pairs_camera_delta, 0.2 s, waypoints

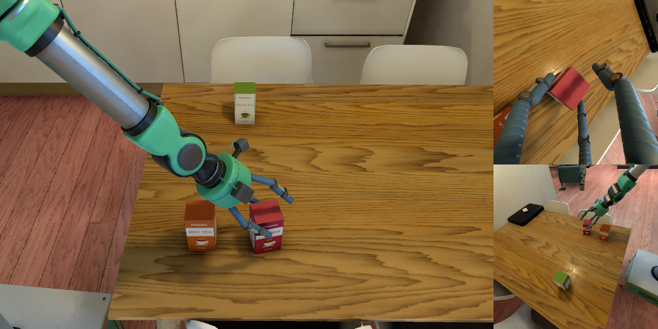R 55 108 984, 61 45 66, 76 -57 -31, 90. Camera 1640, 1 -71 -71

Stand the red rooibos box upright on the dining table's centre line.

position x=+0 y=-1 z=+0 grip=-21
